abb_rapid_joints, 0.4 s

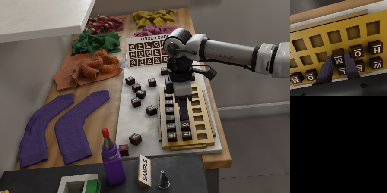R joints -89 75 89 104 104 94 -27, 638 289 53, 0 0 -100, -22 98 0, 25. Torso joints 688. Camera 485 1137 671, 25 -81 -54, -97 -22 -12
MoveAbsJ [-89.1,75.1,89.1,104.5,104.3,94.4,-27.2], vmax, fine, tool0;
g_MoveTo 25.4;
Set_torso [687.8];

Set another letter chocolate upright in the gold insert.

MoveAbsJ [-89.2,74.6,90.0,104.2,105.1,93.6,-27.0], vmax, fine, tool0;
g_MoveTo 23.3;
